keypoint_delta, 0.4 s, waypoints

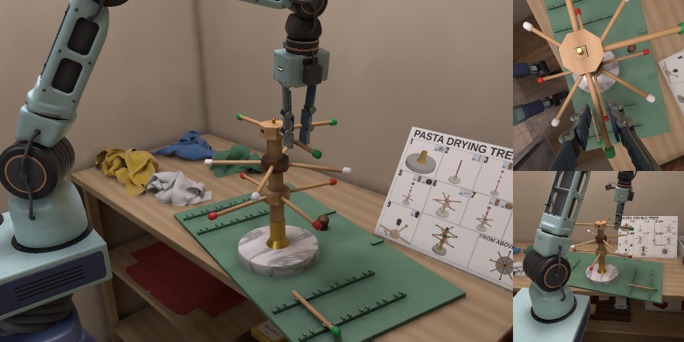R 68 351 1043, -7 99 12, 87 0 49, 28. Base. Camera 700, -2 38 93, 100 5 0

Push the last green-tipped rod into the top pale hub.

R500480490500500500500500500 B500500500
